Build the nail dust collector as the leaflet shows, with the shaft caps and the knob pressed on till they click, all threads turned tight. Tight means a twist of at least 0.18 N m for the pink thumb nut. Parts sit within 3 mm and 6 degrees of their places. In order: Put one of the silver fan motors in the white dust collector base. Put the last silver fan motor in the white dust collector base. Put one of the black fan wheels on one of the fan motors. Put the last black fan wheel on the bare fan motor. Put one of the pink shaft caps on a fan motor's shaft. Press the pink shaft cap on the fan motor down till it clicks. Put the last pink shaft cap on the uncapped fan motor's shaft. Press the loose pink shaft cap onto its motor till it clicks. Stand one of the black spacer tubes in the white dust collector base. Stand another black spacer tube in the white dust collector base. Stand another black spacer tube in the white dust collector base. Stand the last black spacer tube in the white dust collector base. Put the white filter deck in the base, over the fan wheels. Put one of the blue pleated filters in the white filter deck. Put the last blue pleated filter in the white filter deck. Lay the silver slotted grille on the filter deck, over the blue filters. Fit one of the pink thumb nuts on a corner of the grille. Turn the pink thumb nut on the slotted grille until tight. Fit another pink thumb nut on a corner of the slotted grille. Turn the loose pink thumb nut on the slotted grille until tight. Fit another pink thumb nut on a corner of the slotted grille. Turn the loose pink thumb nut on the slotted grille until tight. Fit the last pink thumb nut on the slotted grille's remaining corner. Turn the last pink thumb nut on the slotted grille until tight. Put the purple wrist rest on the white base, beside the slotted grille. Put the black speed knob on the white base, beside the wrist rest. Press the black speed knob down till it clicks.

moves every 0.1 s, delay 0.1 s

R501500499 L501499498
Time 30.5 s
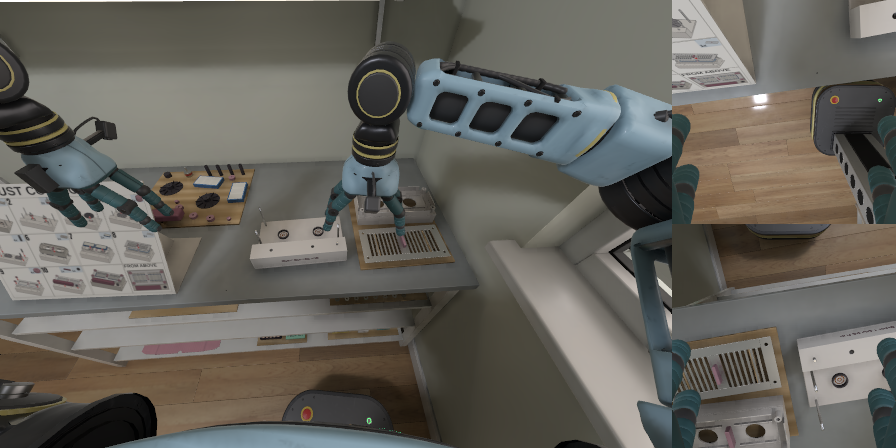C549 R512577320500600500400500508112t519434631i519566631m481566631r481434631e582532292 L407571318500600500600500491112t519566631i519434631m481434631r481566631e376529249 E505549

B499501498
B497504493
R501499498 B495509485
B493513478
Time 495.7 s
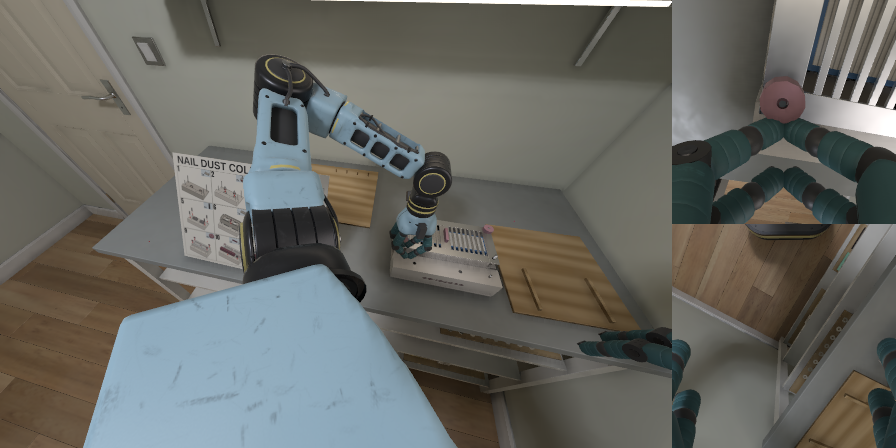C549 R586576253500600500470500595112t519434631i519566631m481566631r481434631e586532178 L545620334500600491600500496000t518508629i519493629m481493629r481507629e476536355 E572549

Lt500516502i500484502m500484502r500517502
Lt500516502i500481502m500481502r500519502
Li500482501
Lt500506500i500489500
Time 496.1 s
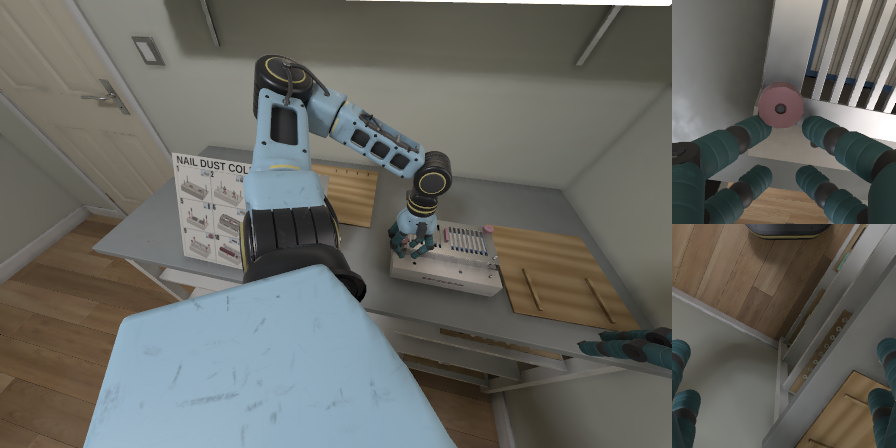C549 R586576253500600500470500595112t519434631i519566631m481566631r481434631e586532177 L545620334500600491600500495024t518521631i519481631m481481630r481519631e475536355 E572549

Lt500504500i500496500
Lt500503500
Lt500501500
Li500501500
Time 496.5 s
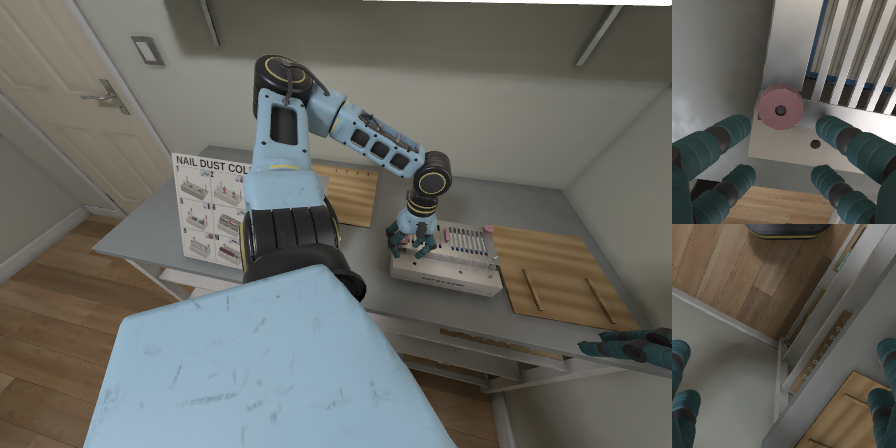C549 R586576253500600500470500595112t519434631i519566631m481566631r481434631e586532177 L545620334500600491600500495039t519528631i519472631m481473631r481527631e475536355 E572549

Lt500499500
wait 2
L502499501500480500500
L504499504500460500500
L506499507500444500500e500495499
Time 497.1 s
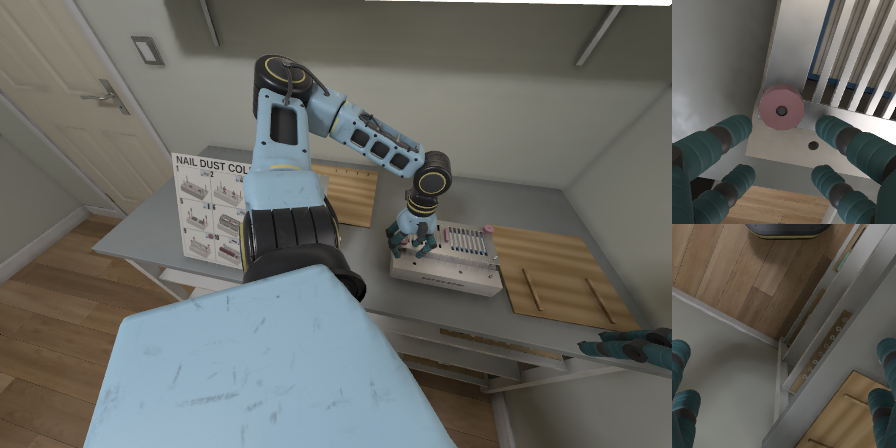C549 R586576253500600500470500595112t519434631i519566631m481566631r481434631e586532177 L545620335501600491599500513038t519527631i519473631m481473631r481527631e475536355 E572549

L506499509500438500500e502492498
L506499510500436500500e502491498
L505499511500439500500t500494500i500506500m500506500r500494500e502492498
L503499508500456500500t500488500i500512500m500512500r500488500e502493498
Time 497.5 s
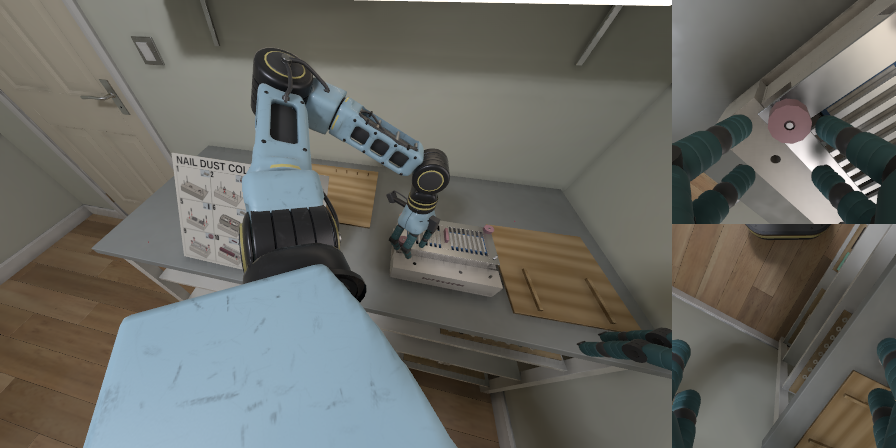C549 R586576253500600500470500595112t519434631i519566631m481566631r481434631e586532177 L548620338506600494567500574037t519526631i519473631m481473631r481526631e476533354 E572549

Lt500488500i500512500r500488500
Lt500488500i500512500m500512500r500488500
Lt500498499i500503499m500503499r500497499
Lt500489494i500518491m500515492r500485492
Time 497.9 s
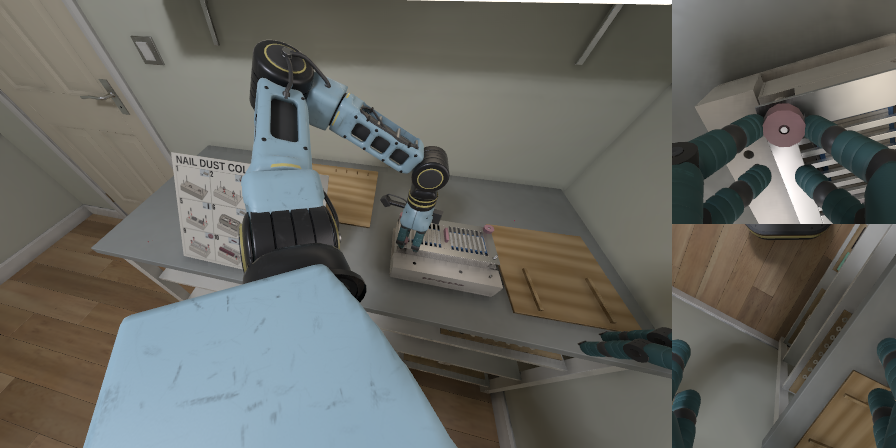C549 R586576253500600500470500595112t519434631i519566631m481566631r481434631e586532177 L548619340508600496550500587020t518518632i519481632m481485631r481514631e476532353 E572549

Lt500479488i500532481m500526483r500474483
Lt500477488i500534480m500528483r500472482
Lt500476488i500533480m500521487r500479486
Li500535478m500521486r500479486
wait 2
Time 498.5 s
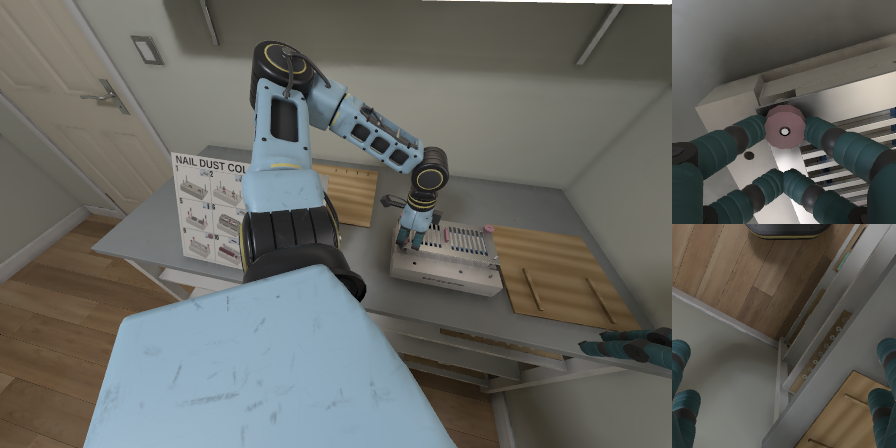C549 R586576253500600500470500595112t519434631i519566631m481566631r481434631e586532177 L548620339507600495550500587017t518517630i519484630m481495626r481505626e476532353 E572549

hold
L497498496500518500500
L495498494500537500500
L493498493500552500500e498508502
L492498493501555500500e498507502
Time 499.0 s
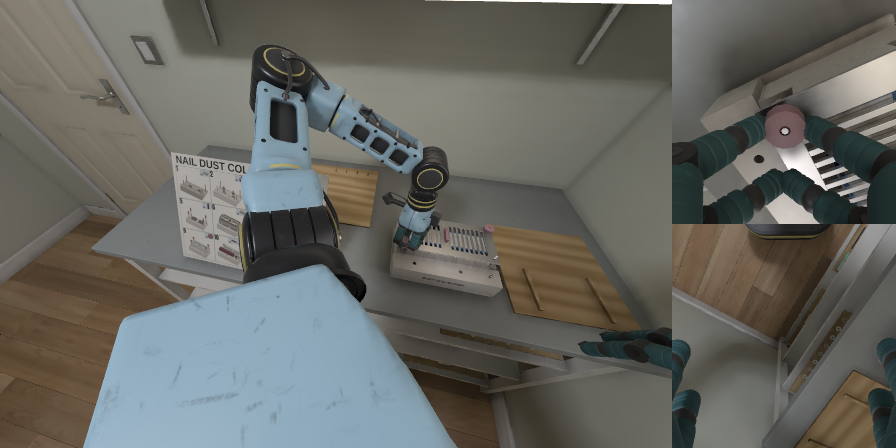C549 R586576253500600500470500595112t519434631i519566631m481566631r481434631e586532176 L548620338506600494569500572017t519517630i519484630m481495626r481505626e475533353 E572549

L494498495500541500500t499478489i500532481m500518488r500481488e498504502
L496498496500523500500i500533480m500520488r500480487
Lt499476488i500535478m500521486r500479486
hold
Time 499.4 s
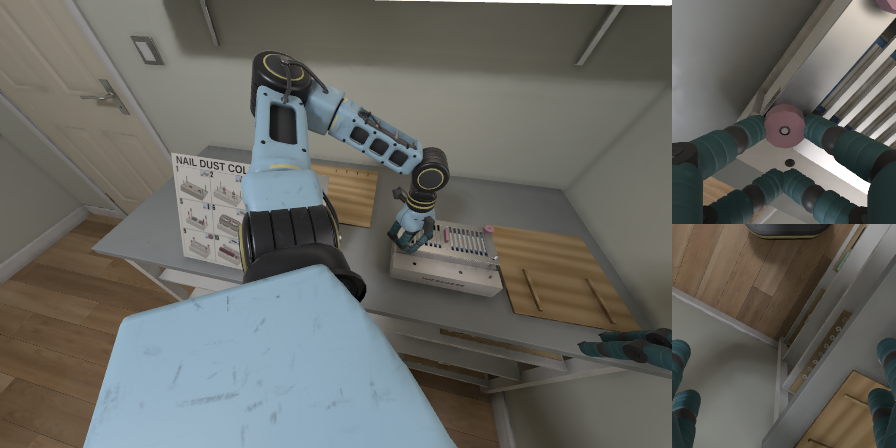C549 R586576252500600500470500595112t519434631i519566631m481566631r481434631e586532176 L546620337503600492593500538018t519517630i519483630m481495626r481505626e475535354 E572549

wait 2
Lt499487495i500519491m500511494r500489494
Lt499500500i500499500m500500501r500501500
Lt500502500i500498500m500498500r500502500
Lt500504500i500496500m500496500r500504500
L498499499t500504500i500496500m500496500r500503500
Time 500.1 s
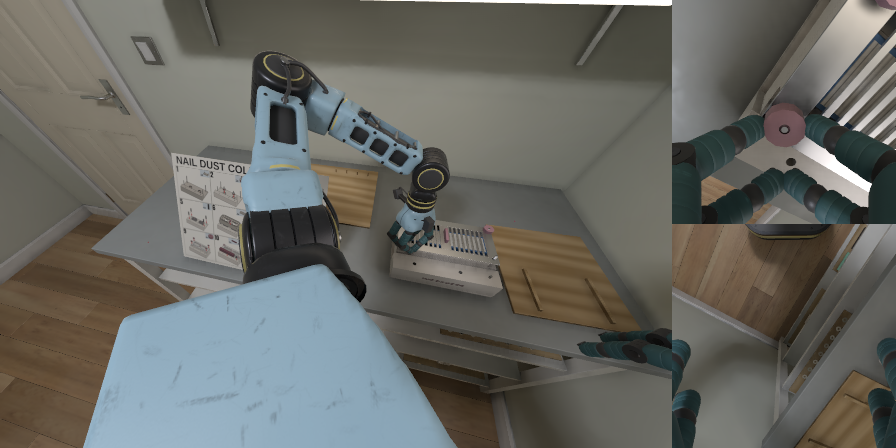C549 R586576252500600500470500595112t519434631i519566631m481566631r481434631e586532176 L546620337503600491593500536021t520519630i519481631m481493627r481507626e475535354 E572549

Li500497500
Lm500498500
Li500498500m500492502r500508502
L499493499t499502500i500497500m500488503r500512503
